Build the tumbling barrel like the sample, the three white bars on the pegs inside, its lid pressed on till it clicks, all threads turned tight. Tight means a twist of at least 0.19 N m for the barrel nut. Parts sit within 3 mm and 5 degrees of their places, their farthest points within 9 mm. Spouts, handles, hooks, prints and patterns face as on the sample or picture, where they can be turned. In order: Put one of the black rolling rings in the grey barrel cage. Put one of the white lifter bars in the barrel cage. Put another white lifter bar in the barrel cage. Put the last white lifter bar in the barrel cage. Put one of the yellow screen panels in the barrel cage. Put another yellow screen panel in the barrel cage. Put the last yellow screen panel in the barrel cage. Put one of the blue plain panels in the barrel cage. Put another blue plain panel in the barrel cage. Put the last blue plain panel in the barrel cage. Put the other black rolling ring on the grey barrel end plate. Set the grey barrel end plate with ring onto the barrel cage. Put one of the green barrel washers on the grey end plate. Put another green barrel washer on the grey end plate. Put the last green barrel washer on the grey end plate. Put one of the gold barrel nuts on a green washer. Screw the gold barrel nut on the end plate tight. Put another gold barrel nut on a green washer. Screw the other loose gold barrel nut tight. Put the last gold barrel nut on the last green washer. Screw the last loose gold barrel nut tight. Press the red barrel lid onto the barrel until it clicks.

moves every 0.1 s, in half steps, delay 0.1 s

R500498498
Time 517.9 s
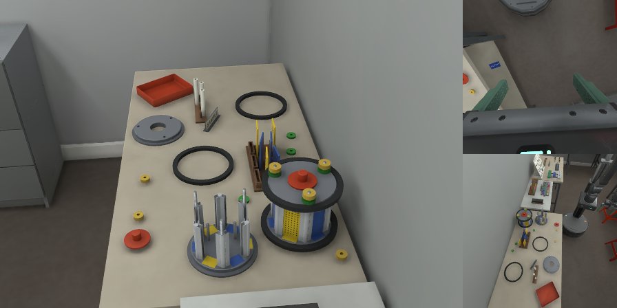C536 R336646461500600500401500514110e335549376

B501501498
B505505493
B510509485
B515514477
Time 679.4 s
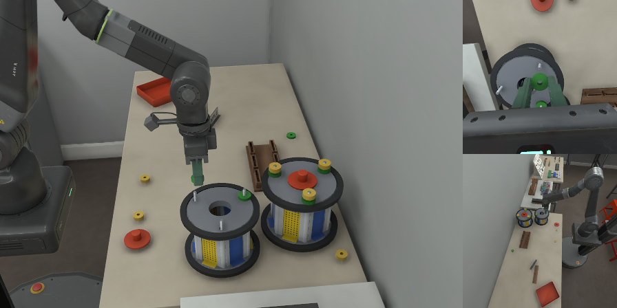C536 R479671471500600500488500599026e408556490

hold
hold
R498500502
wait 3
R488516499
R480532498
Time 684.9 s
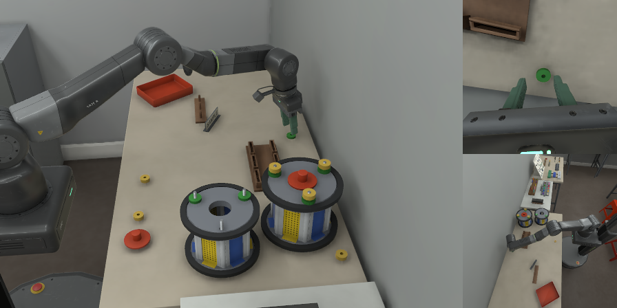C536 R545712583515599506463500593045e452629547

hold
R498496498
hold
R498500498
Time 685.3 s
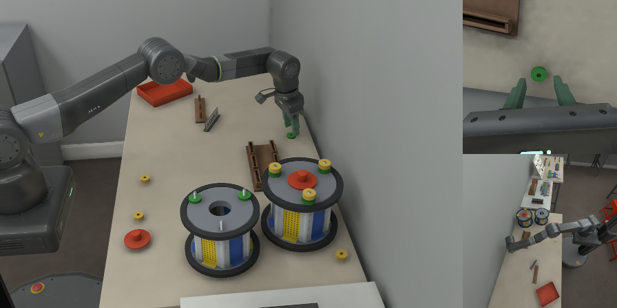C536 R546714585516599506463500593045e453634548

R498510498500498498500
R498520498
R498520498
R498514498502500500460
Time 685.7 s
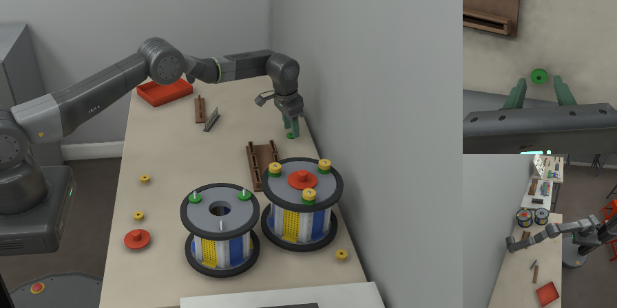C536 R546717585516598506463500593045e453635549

R498506498502500500460
R498502496500500500460
hold
hold
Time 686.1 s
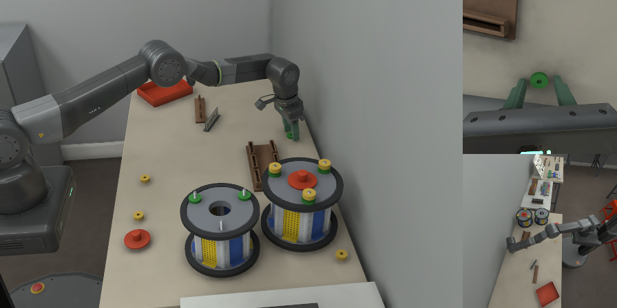C536 R547719585516598507463500593045e453636548

R498498498500500500471
hold
hold
hold
hold
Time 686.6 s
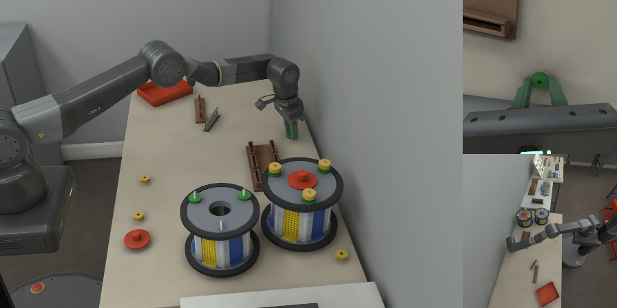C536 R547719585516598507463500593028e453637548

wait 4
R496498496
hold
hold
hold
R498474498
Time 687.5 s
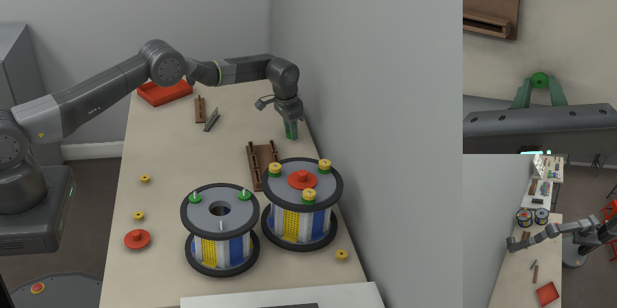C536 R546719584516598507463500593028e453636548

R497448492
R488428471
R478426448
R470430429
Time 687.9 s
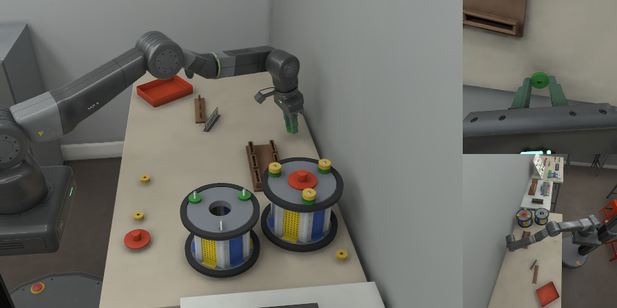C536 R546711582516598507463500593028e452627546

R465440417
R463448409
R464454407
R464458405
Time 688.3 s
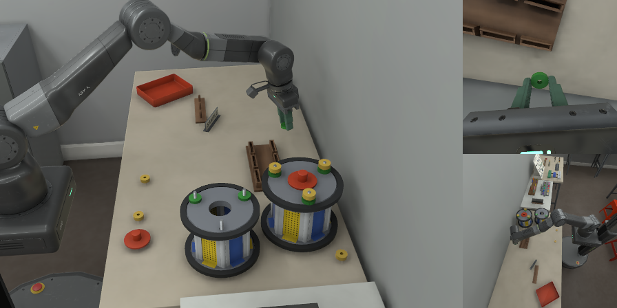C536 R539697565517598507463500593028e447603536

R462458405
R462460403
R462464403
R462466403
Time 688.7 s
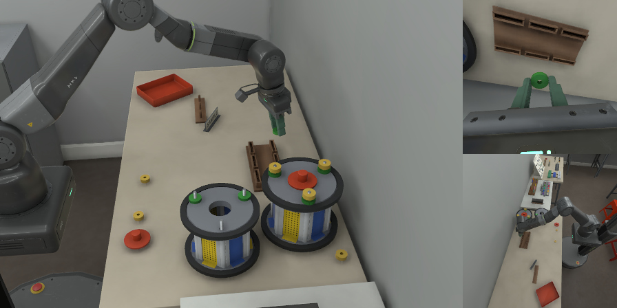C536 R531689544517598507462500593028e441586525

R462466403
R462468403
R460470402
R460470402
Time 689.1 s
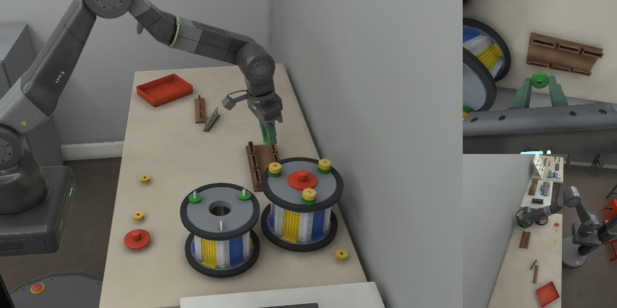C536 R523682523517598507463500593028e434575513

R460470402
R462472403
R462474403
R460476402
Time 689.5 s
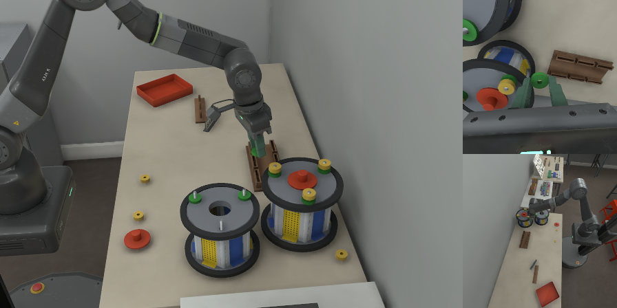C536 R514676501517598507462500593028e427567502

R460476400
R460478400
R460480400
R460482402
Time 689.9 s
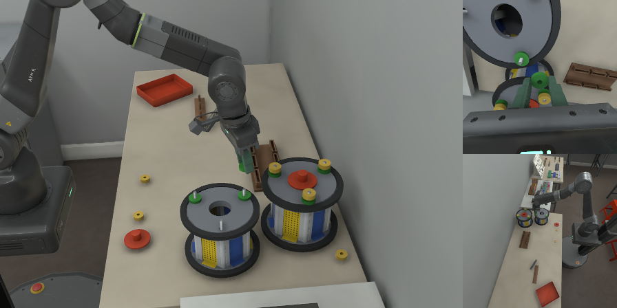C536 R506671479517598507462500593028e420562492

R460486402
R460492402
R463498409
R472506431
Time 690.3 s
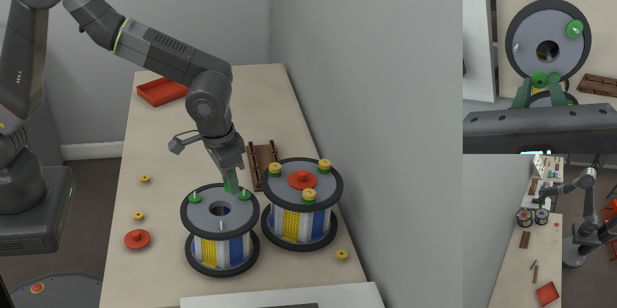C536 R498668460517598507462500593028e415560483

R482514456
R490510479
hold
hold
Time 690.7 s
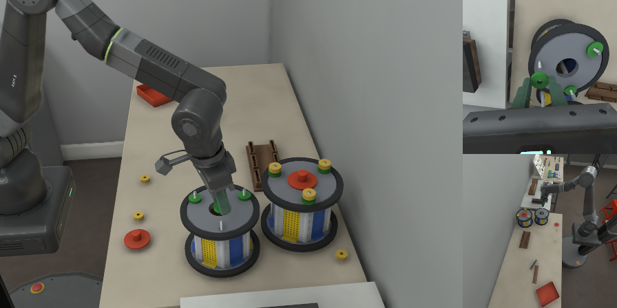C536 R493670447516598507463500593028e415560478

hold
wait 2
R498498504
hold
hold
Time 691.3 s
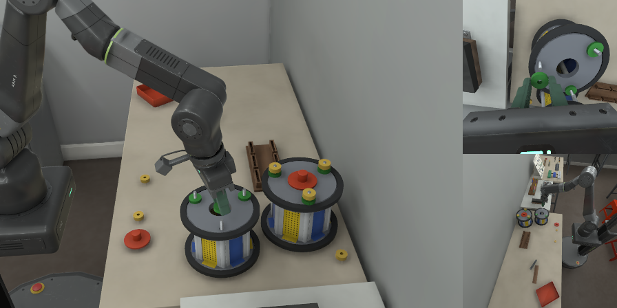C536 R493670447516598507463500593028e415560478

hold
R498516502
R498534502
R498538500
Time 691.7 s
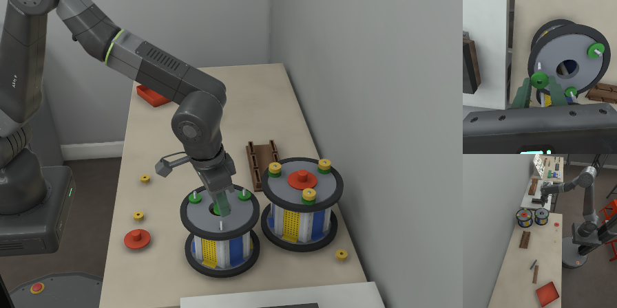C536 R493673447516598507463500593028e416561478

R498530500
R498524502
R498518502
hold
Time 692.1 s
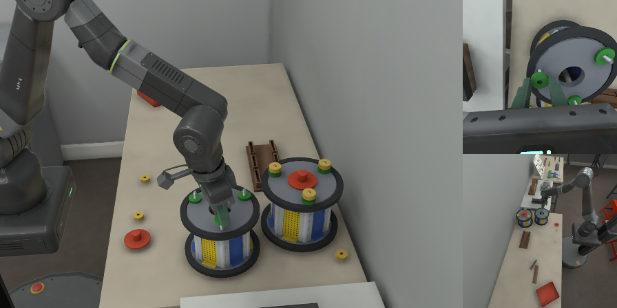C536 R493680447516598507463500593028e419563477

hold
R498498500
hold
R498500500
R498510502
R498520502
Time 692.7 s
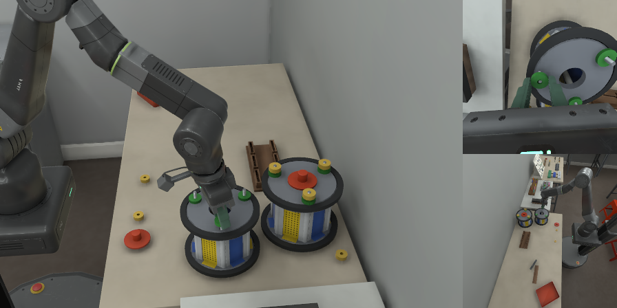C536 R493680447516598507463500593028e420564477

R498520500
R498514500500500500514
R498506502
R498502502
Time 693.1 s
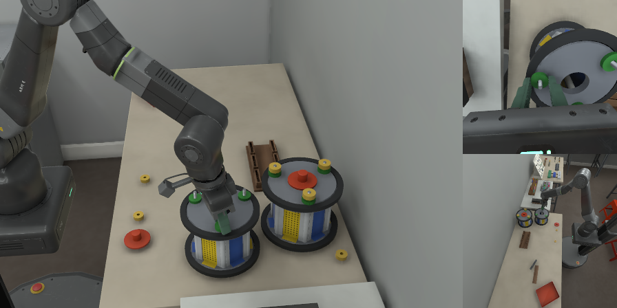C536 R493684447516598507463500593028e422565476

hold
R498500500
hold
hold
hold
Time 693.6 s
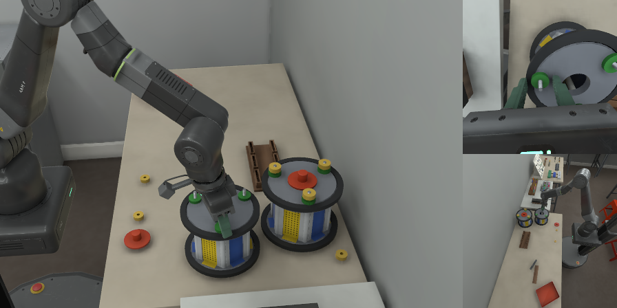C536 R493685447516598507463500593042e423565476

R498498502
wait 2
R498476502
R496454502
R487446509500494500500
R476454520500484500500
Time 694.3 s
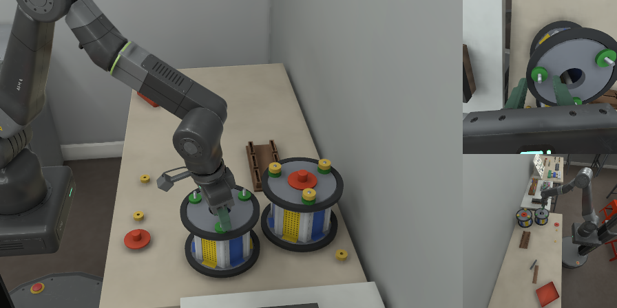C536 R493679447516598507462500593042e420563477

R463470533500476500500
R451486540500468500500
R446496544500464500500
R446502546500464500500
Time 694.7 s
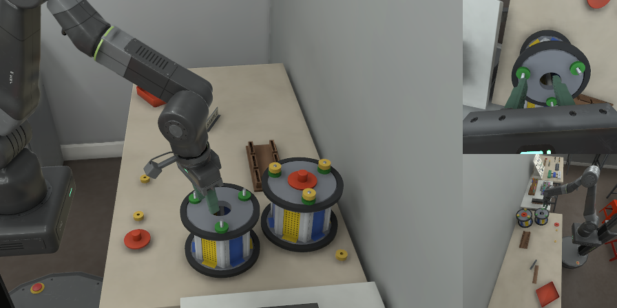C536 R484674454515598510444500583042e412558480

R444504544500466500500
R444506544500466500500
R446510544500464500500
R446512544500464500500
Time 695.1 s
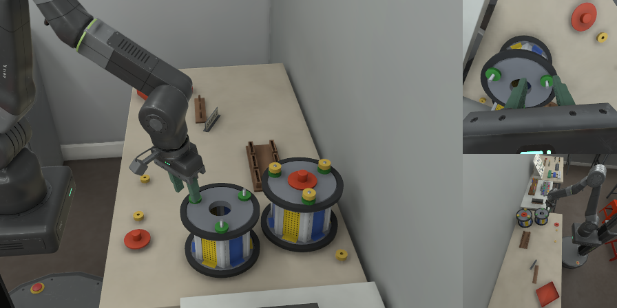C536 R474675463512598513427500568042e404554484

R446514544500466500500
R444516544500466500500
R444520544500466500500
R446522544500466500500
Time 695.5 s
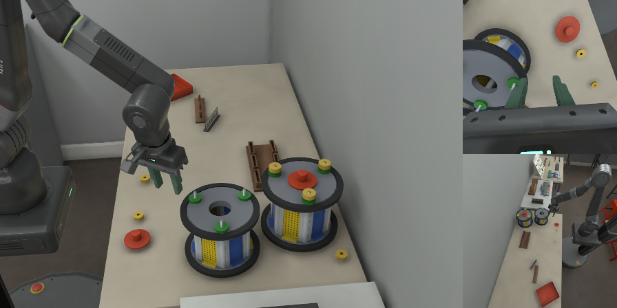C536 R461679473508598516410501543042e399552487

R446526544502464502500
R446530542502464502500
R446536542500466500500
R444542542500466500500
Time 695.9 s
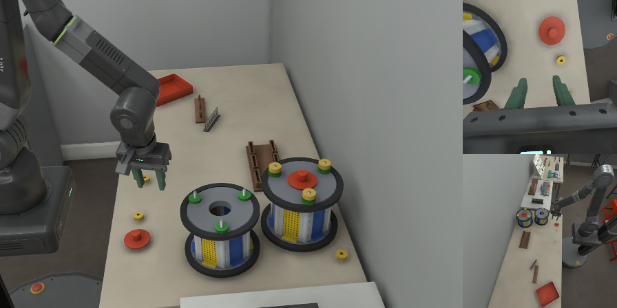C536 R449685483503598518402500517042e397551490

R446556542500466500500
R451568538500468500500
R463580529500476500500
R479584516500486500500
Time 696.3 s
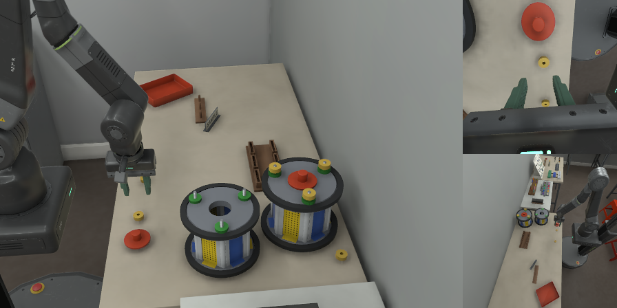C536 R438698491499598517400500493042e404554494

R489570507500494500500
R496548502
R498524500
hold
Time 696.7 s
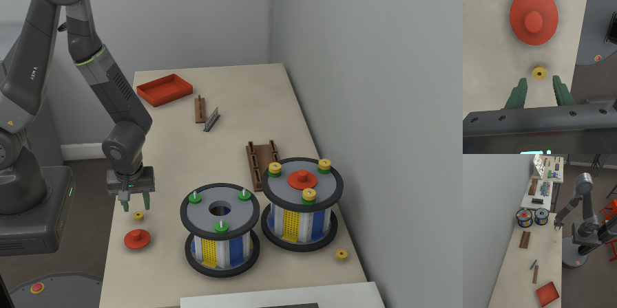C536 R436712493498598517401500488042e421563496

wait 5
R500500500
hold
hold
hold
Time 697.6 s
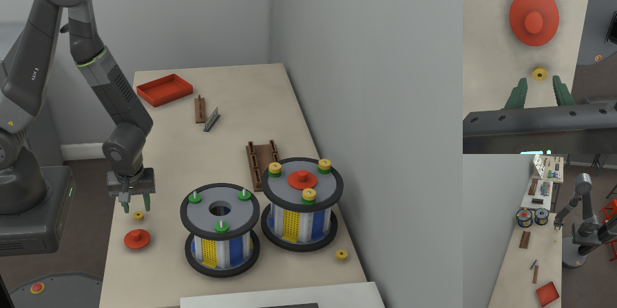C536 R437712493498598517401500489042e422564496

R498514500
R498530500
R498530500
R498518500500500500460
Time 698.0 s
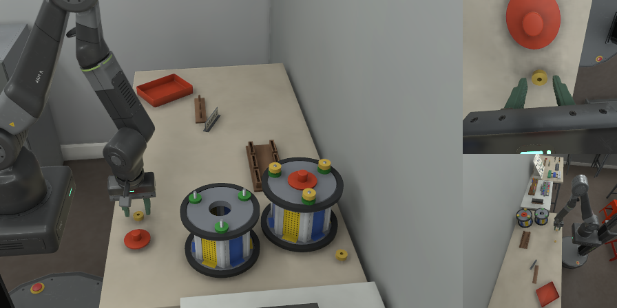C536 R437717493498598517401500489042e426566496

R498508500500500500460
R498504500500500500460
hold
R500500500500500498466
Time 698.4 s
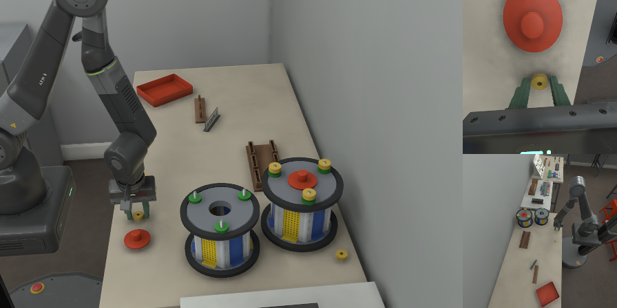C536 R436719493498598517401500489026e429569496

hold
hold
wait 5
R498478500
R500456498500498500500
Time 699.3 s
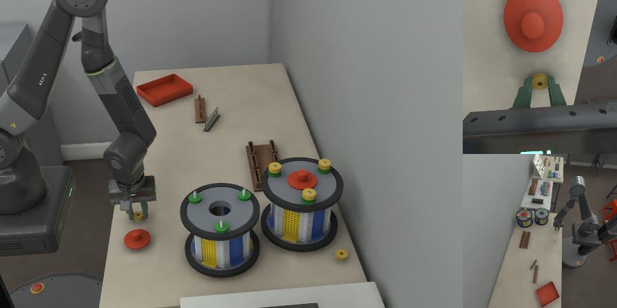C536 R437719493498598517401500489025e429569496

R513438491500490500500
R532428483500482500500
R546424474500474500500
R555428470500468500500
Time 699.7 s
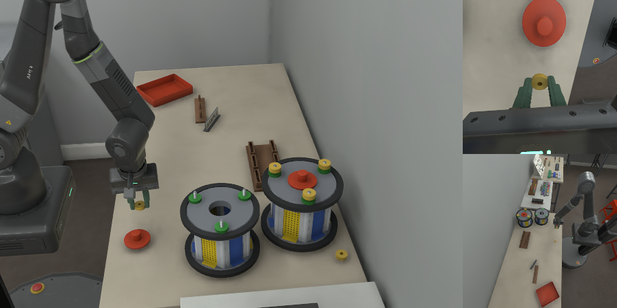C536 R440706491497598517402501481025e416560495

R557434469500466500500
R557438469500468500500
R559440469500468500500
R559442469500466500500
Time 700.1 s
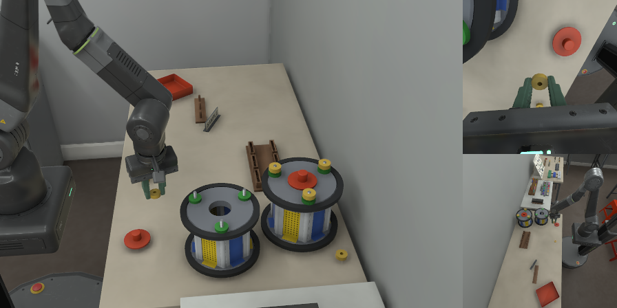C536 R451693485493598516408500461025e408556491

R559444469500466500500
R557446469500468500500
R557450469500468500500
R555454470500468500500
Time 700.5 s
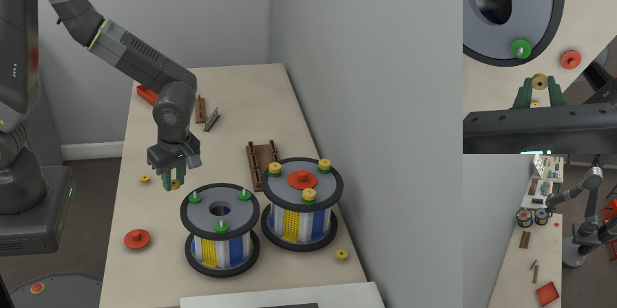C536 R466679477489598514423500436025e409556489

R544466476500474500500
R532482483500482500500
R517492491500490498500
hold
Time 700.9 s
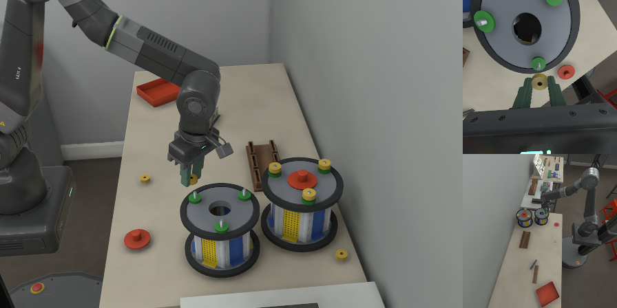C536 R476672471486598512437500423025e413558488

hold
hold
hold
hold
R498512500498500500500
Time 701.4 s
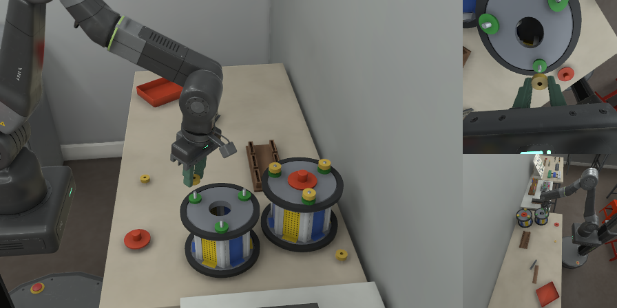C536 R477672471486598512438501422025e413559487

R498526500
R498528502
R498522502
R498518500
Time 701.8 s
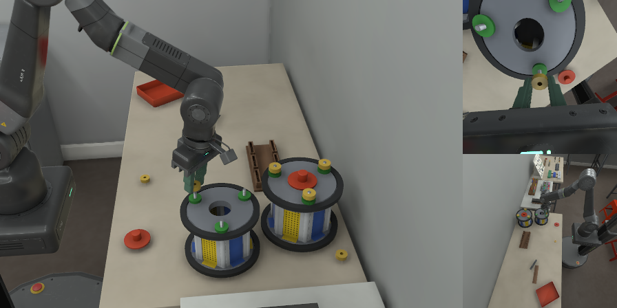C536 R477677471486598511438500422025e416560487

R498516500
hold
hold
hold
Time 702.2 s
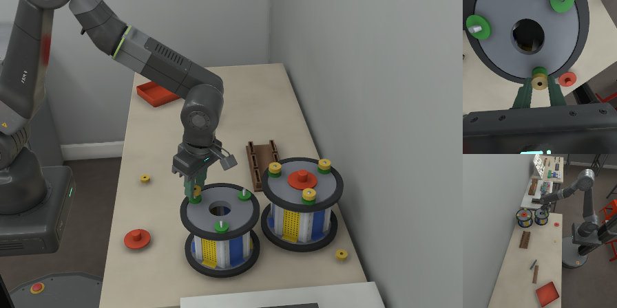C536 R477680471486598511438500422025e418561487

hold
R498504500
R498508500
R498510500
R498508500
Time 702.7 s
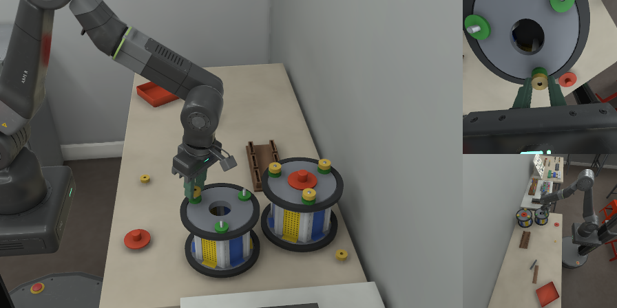C536 R477681471486598511438500422025e418561487

R498504500
hold
hold
hold
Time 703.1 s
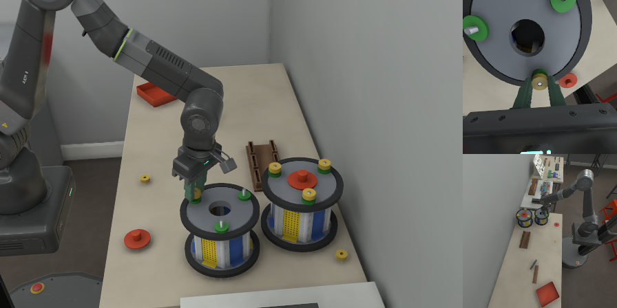C536 R477682471486598511438500422025e419562487

hold
R498500500500500500513
hold
hold
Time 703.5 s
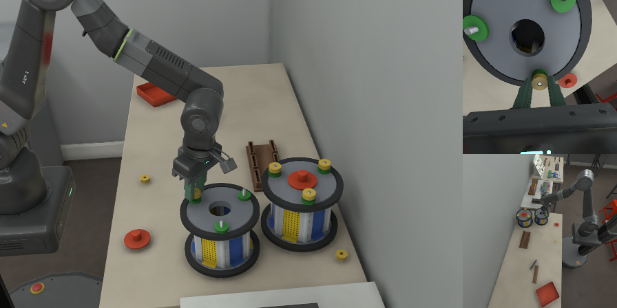C536 R477682471486598511438500422025e419562487

hold
R498500502
hold
hold
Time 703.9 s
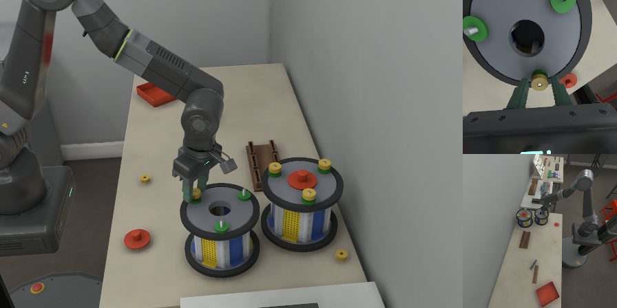C536 R477682471486598511438500422038e419562487

R498498500498500498500
R500498500493500491500
R500498498487500485500
R500498498485500483500
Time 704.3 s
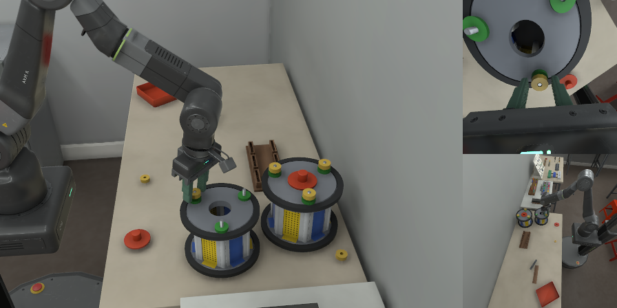C536 R477682471489599508438500422038e418561488

R500498498487500483500
R500498500
hold
hold
